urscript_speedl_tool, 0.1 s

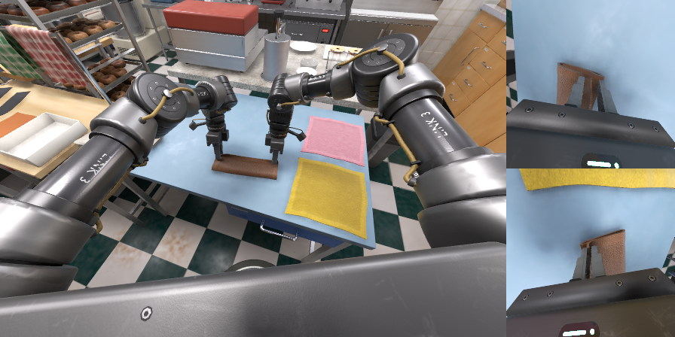R 89 549 437, -3 97 -23, -14 -23 -96, 6. L -145 550 471, -4 97 -23, 14 24 96, 24. Base. Head -6 54. Camera 1421, 0 81 58, 100 0 0

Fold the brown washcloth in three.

speedl(in_tool([-0.002, -0.028, -0.009, 0.24, 0.00, -0.01]), a=5) # right
rq_move(200) # right
speedl(in_tool([0.000, 0.024, -0.010, -0.29, 0.00, -0.01]), a=5) # left
rq_move(190) # left
set_base([0.000, 0.000, 0.00])
set_head([0.00, 0.00])
